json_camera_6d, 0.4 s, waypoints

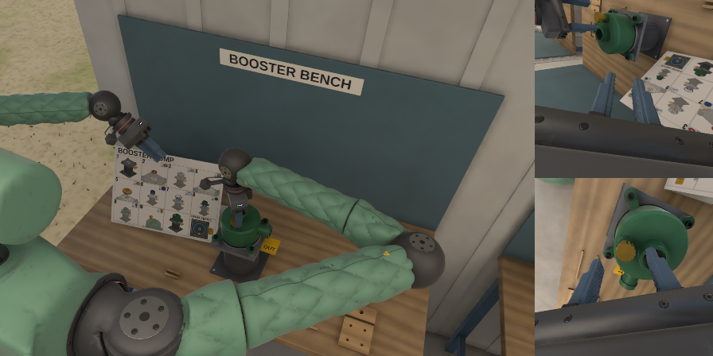R -94 112 1238, -4 72 70, -26 -68 69, 56. L -329 -67 1257, 66 67 33, -65 30 70, 24. Base. Camera 1997, 4 -71 -70
{"right": {"position": [-0.094, 0.112, 1.238], "rotation": [-0.966, 0.151, -0.210, -0.255, -0.682, 0.685], "gripper": 0.056}, "left": {"position": [-0.329, -0.067, 1.257], "rotation": [-0.372, 0.675, -0.638, -0.652, 0.299, 0.697], "gripper": 0.024}, "base": [0.000, 0.000, 0.000]}

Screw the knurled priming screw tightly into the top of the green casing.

{"right": {"position": [-0.015, 0.111, 1.185], "rotation": [-0.966, 0.150, -0.209, -0.254, -0.682, 0.685], "gripper": 0.070}, "left": {"position": [-0.329, -0.067, 1.255], "rotation": [-0.371, 0.675, -0.638, -0.651, 0.300, 0.697], "gripper": 0.024}, "base": [0.000, 0.000, 0.000]}
